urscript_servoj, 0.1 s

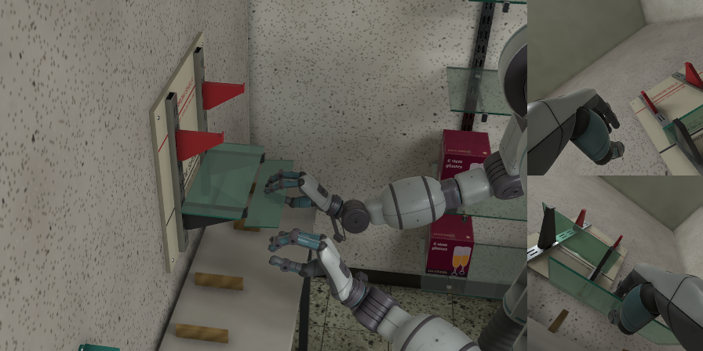R joints 3 28 -16 87 43 43 -19, 655 -324 76, 98 0 -18, 18 0 98, 1, tips 22 48 151, 32 69 154, 6 70 154. L joints 1 29 -31 116 62 49 -56, 563 141 255, 100 1 0, 0 0 -100, 28, tips 21 -34 153, 30 -82 154, 6 -82 154. Torso joints 563. Base. Camera 383 1303 1256, 15 -81 -56, -98 -18 0
servoj([0.0498, 0.4826, -0.2729, 1.5268, 0.7478, 0.7467, -0.3259]) # right
rq_move(253) # right
set_thumb([0.022, 0.048, 0.151]) # right
set_index([0.032, 0.069, 0.154]) # right
set_middle([0.006, 0.070, 0.154]) # right
servoj([0.0184, 0.5035, -0.5457, 2.0203, 1.0768, 0.8511, -0.9771]) # left
rq_move(196) # left
set_thumb([0.021, -0.034, 0.153]) # left
set_index([0.030, -0.082, 0.154]) # left
set_middle([0.006, -0.082, 0.154]) # left
set_torso([0.563])
set_base([0.000, 0.000, 0.0000])

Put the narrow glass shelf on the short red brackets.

servoj([0.0433, 0.4906, -0.2856, 1.5136, 0.7254, 0.8094, -0.2972]) # right
rq_move(255) # right
set_thumb([0.024, 0.068, 0.144]) # right
set_index([0.030, 0.052, 0.147]) # right
set_middle([0.006, 0.061, 0.149]) # right
servoj([0.0183, 0.5028, -0.5459, 2.0189, 1.0770, 0.8512, -0.9773]) # left
set_middle([0.006, -0.082, 0.153]) # left
